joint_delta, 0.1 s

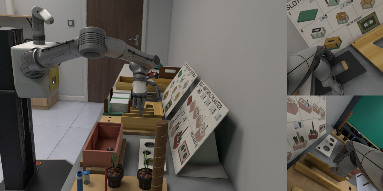R joints 104 60 -107 90 -94 102 -41, 604 -341 112, -1 -7 -100, -11 -99 7, 7, tips 16 34 134, 17 67 135, 7 47 81, -11 43 71. L joints 73 59 -72 87 -111 51 -132, 710 180 22, -2 -13 -99, -99 11 1, 104, tips 9 10 133, 25 -113 134, 7 -111 135, -11 -111 131. Torso joints 572. Base. Camera 492 -1413 539, 11 95 -30, 99 -9 5

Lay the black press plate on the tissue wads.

R500500500500500500500501t500500500i499500500m500500500r500500499 L500500500500500500500496t500499501i500503501m500506500r500505500 B500500500
